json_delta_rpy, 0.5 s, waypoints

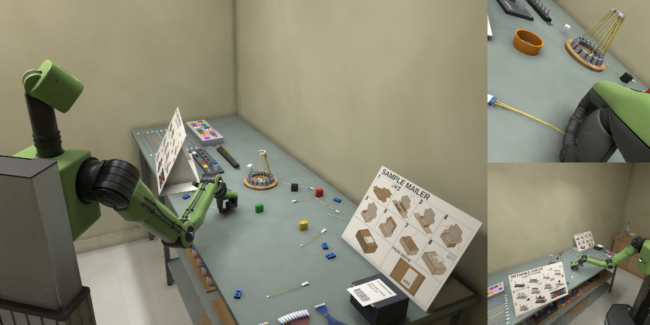R 662 -273 -4, 5 2 -100, 94 -34 4, 0, tips 17 39 107, 19 52 108, 6 44 71, -10 40 63. Base. Camera -825 -760 913, 88 24 -41, 26 -97 -1

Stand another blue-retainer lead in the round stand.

{"arm": {"position": {"x": 0.5, "y": 0.2, "z": 21.1}, "rotation": {"roll": -0.1, "pitch": -0.4, "yaw": -0.1}, "thumb": {"thumb_x": 0.0, "thumb_y": 2.2, "thumb_z": -0.9}, "index": {"index_x": 0.2, "index_y": -1.2, "index_z": -0.7}, "middle": {"middle_x": -0.1, "middle_y": -0.1, "middle_z": -0.8}, "ring": {"ring_x": 0.0, "ring_y": 0.0, "ring_z": 0.3}}}
